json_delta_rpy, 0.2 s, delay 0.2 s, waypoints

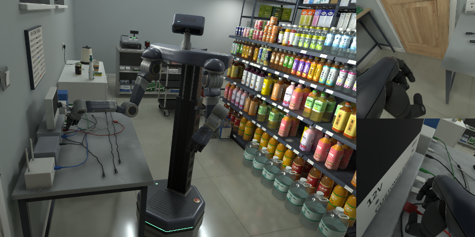R 486 -529 52, 23 -29 -93, -71 -70 4, 14, tips 18 27 107, 17 68 107, 7 43 74, -10 40 65, -22 40 58. L 439 269 155, 0 -34 -94, -100 0 0, 14, tips 17 -27 107, 17 -68 108, 6 -44 74, -10 -40 66, -22 -39 59. Base. Camera 1469 668 752, -84 -39 -37, -46 88 10

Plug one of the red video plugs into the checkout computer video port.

{"right": {"position": {"x": -5.6, "y": 6.5, "z": 9.1}, "rotation": {"roll": 0.6, "pitch": 0.1, "yaw": 0.0}, "grip": 0.15, "thumb": {"thumb_x": 0.3, "thumb_y": -0.1, "thumb_z": -0.2}, "index": {"index_x": 0.2, "index_y": -0.4, "index_z": 0.6}, "middle": {"middle_x": 0.0, "middle_y": 0.0, "middle_z": 0.1}, "ring": {"ring_x": 0.0, "ring_y": 0.0, "ring_z": 1.3}, "little": {"little_x": 1.0, "little_y": 0.1, "little_z": 0.8}}, "left": {"position": {"x": -0.2, "y": -0.1, "z": 0.1}, "grip": 0.15, "thumb": {"thumb_x": -0.1, "thumb_y": 0.9, "thumb_z": 0.2}, "index": {"index_x": -0.3, "index_y": -0.3, "index_z": 0.1}, "middle": {"middle_x": 0.0, "middle_y": 0.1, "middle_z": 0.8}, "ring": {"ring_x": 0.0, "ring_y": -0.1, "ring_z": 0.1}, "little": {"little_x": -0.3, "little_y": -0.9, "little_z": 0.1}}, "base": {"forward": 0.2, "left": -0.2, "turn_left": 0.0}}
